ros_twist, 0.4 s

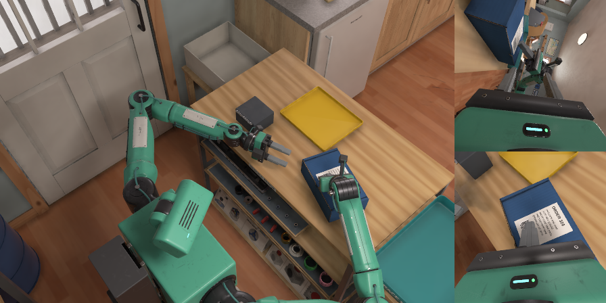R 658 -53 968, 39 59 -71, 84 -55 0, 0. L 567 83 1022, 41 -91 -9, 13 -4 99, 60. Base. Camera -136 -570 2404, 33 48 -81, 78 -62 -5

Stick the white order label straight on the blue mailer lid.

right_twist: {linear: {x: -0.031, y: 0.010, z: -0.033}, angular: {x: 0.00, y: 0.00, z: 0.00}}
right_gripper: {position: 0.000}
left_twist: {linear: {x: -0.001, y: 0.000, z: 0.001}, angular: {x: 0.00, y: 0.00, z: 0.00}}
left_gripper: {position: 0.060}
cmd_vel: {linear: {x: 0.000, y: 0.000}, angular: {z: 0.000}}
